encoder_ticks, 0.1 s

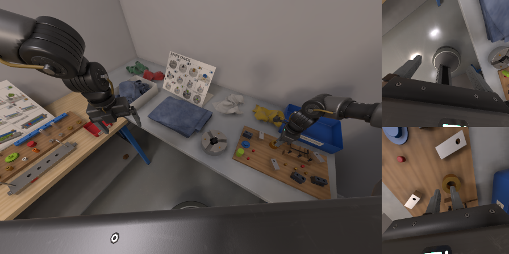R joints 89 62 -122 88 -57 0 -115, 459 -523 77, 0 0 -100, 79 -61 0, 24. L joints 129 32 -127 128 -59 18 -168, 430 240 321, 0 0 -100, 22 -98 0, 110. Torso joints 875. Base. Camera 124 -4 712, 60 -3 -80, -6 -100 0
3060,2751,658,3054,1400,2051,737,24,3520,2413,601,3502,1376,2248,142,110,875,0,0,2048

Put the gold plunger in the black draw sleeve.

3054,2749,658,3050,1405,2050,736,24,3520,2413,601,3502,1376,2248,142,110,875,0,0,2048
